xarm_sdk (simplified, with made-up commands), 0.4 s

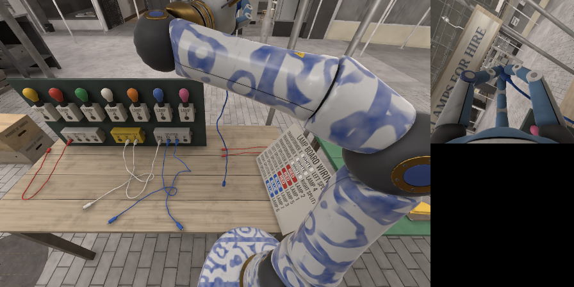R 502 101 734, 86 -51 12, 12 -3 -99, 12, tips 0 -12 145, 13 5 146, -15 7 146. Base. Head 0 46. Camera 20 152 774, 70 0 -72, 0 -100 0
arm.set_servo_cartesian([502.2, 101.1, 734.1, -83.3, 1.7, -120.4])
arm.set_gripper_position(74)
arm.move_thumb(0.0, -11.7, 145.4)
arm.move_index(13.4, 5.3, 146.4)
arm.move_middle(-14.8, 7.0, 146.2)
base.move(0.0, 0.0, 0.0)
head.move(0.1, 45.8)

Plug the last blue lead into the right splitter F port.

arm.set_servo_cartesian([495.9, 106.7, 745.1, -80.6, 0.6, -120.1])
arm.set_gripper_position(0)
arm.move_thumb(0.0, -10.9, 145.2)
arm.move_index(8.9, 4.7, 145.1)
arm.move_middle(-10.4, 5.9, 144.7)
